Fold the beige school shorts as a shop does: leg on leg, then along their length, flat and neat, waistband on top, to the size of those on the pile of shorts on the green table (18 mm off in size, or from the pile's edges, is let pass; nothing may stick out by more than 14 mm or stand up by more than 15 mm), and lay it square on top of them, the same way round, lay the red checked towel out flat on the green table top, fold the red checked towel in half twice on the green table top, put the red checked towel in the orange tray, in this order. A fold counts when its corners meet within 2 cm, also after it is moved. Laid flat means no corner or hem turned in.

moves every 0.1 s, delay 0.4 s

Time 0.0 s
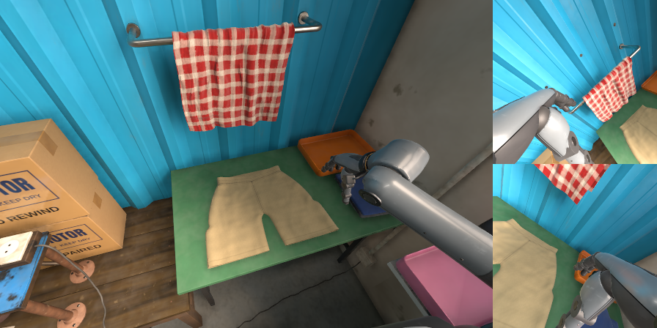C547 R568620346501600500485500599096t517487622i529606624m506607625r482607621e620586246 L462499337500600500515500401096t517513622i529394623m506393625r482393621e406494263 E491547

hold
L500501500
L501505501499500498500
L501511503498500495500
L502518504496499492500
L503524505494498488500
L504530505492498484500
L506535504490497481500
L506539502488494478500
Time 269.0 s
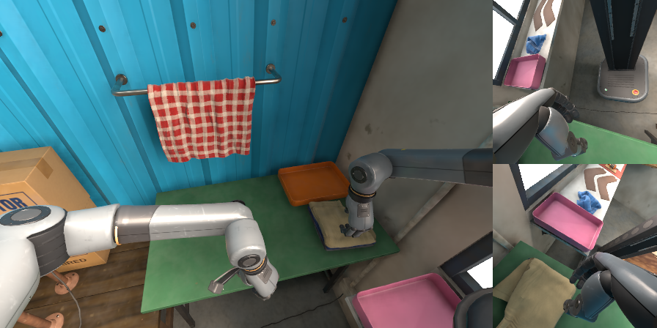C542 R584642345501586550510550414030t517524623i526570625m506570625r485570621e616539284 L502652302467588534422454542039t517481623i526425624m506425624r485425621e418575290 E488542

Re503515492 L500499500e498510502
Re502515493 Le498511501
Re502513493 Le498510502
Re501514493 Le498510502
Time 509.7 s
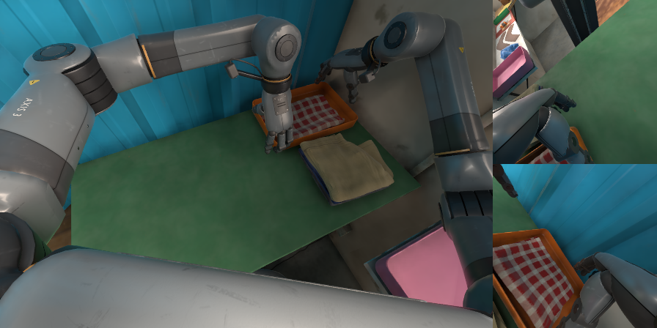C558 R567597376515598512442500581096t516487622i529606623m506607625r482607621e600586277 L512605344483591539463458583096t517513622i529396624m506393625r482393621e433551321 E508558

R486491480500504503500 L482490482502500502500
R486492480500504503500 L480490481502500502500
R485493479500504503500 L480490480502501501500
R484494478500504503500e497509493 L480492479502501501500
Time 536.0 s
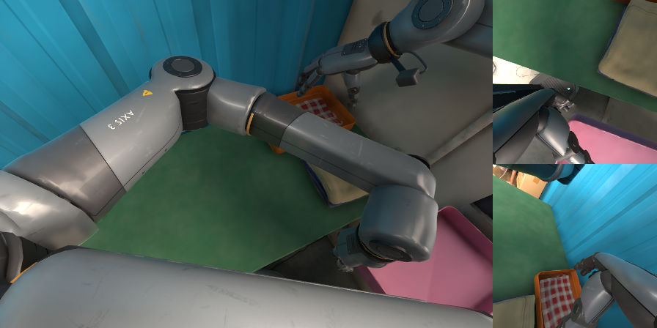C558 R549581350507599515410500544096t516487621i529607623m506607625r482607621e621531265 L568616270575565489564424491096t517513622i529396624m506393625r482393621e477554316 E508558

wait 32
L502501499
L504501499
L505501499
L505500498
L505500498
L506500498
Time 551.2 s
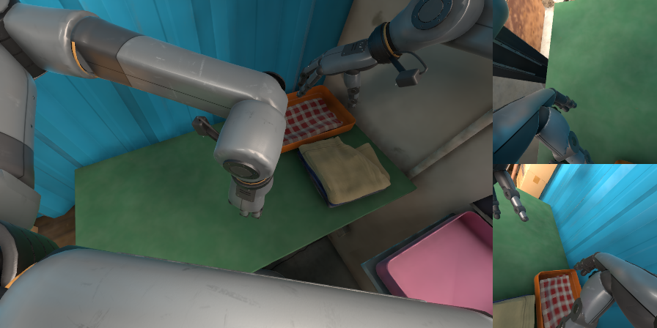C558 R549581350507599515410500544096t516487621i529607623m506607625r482607621e621531265 L504601304527571565527429565096t517513622i529398625m506393625r482393621e424532317 E508558

hold
hold
hold
hold
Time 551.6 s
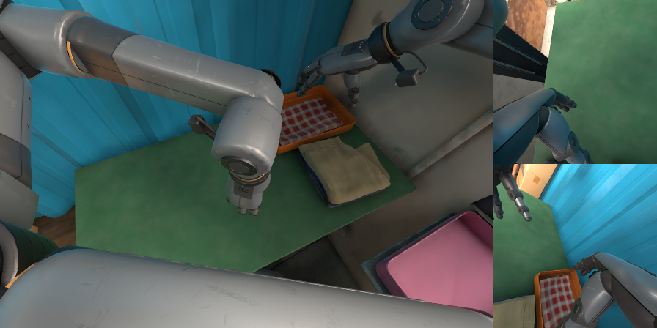C558 R549581350507599515410500544096t516487621i529607623m506607625r482607621e621531265 L503601305525571566526429566096t517513622i529398625m506393625r482393621e422532317 E508558

hold
hold
hold
hold
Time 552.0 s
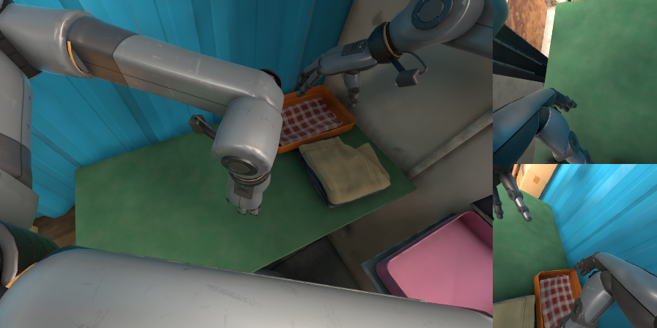C558 R549581350507599515410500544096t516487621i529607623m506607625r482607621e621531265 L503601305525571566526429566096t517513622i529398625m506393625r482393621e422532317 E508558

hold
hold
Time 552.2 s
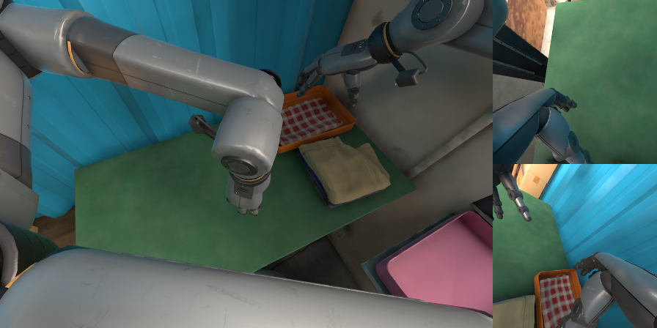C558 R549581350507599515410500544096t516487621i529607623m506607625r482607621e621531265 L503601305525571566526429566096t517513622i529398625m506393625r482393621e422532317 E508558

hold
hold
hold
hold
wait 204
done
